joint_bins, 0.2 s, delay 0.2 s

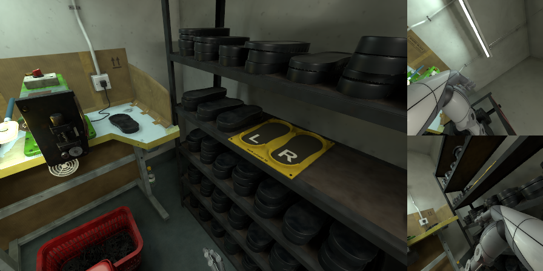R joints -22 12 -50 117 82 33 -27, 398 25 625, 70 68 -22, 70 -60 39, 104, tips 9 -10 133, 25 112 135, 7 113 135, -11 113 131. L joints 56 84 32 115 -104 86 -59, 417 335 1413, 70 -71 7, -71 -70 -3, 104, tips 9 10 133, 25 -112 135, 6 -113 135, -11 -113 131. Torso joints 559. Base. Head 0 32. Camera 141 2 1279, 85 0 -53, 0 -100 0

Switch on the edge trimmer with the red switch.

128 128 128 128 128 128 128 255 128 128 128 128 128 128 128 128 128 128 128 128 128 128 128 128 128 128 128 181 137 76 123 130 106 115 127 105 121 126 113 121 128 128 128 128 128 128
